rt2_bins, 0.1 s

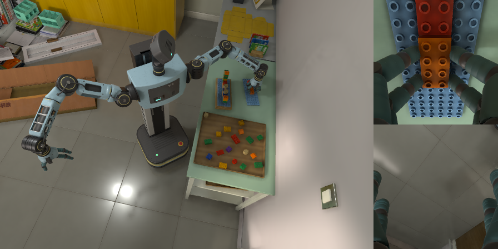R 215 -671 228, 0 0 -100, 0 100 0, 112, tips 19 -66 131, 19 66 131, -19 66 131, -19 -66 131. L 196 696 31, 0 -1 -100, 47 88 -1, 25, tips 19 19 130, 19 -21 130, -19 -21 130, -19 20 131. Base. Camera 844 -307 1358, -40 27 -88, 47 88 5

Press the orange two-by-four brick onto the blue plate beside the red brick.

0 128 128 128 128 128 128 0 128 128 128 128 128 128 128 128 128 128 128 128 127 129 130 128 128 128 232 128 128 128 128 128 128 128 128 128 128 128 128 128 128 128
